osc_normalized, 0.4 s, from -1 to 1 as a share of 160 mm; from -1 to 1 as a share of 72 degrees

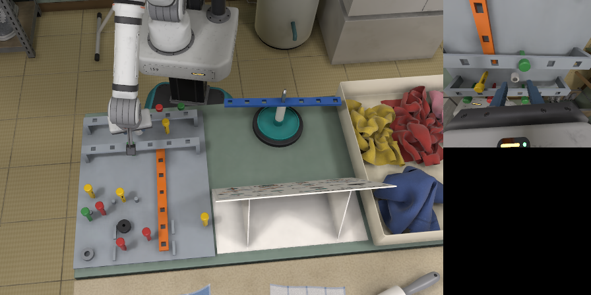R 488 -24 94, -34 -13 -93, 34 -94 0, 41. Camera 1157 313 1208, -50 -6 -87, -13 99 1

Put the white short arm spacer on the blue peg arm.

[-0.136, -0.023, -0.140, -0.008, 0.042, -0.076, 0.26]
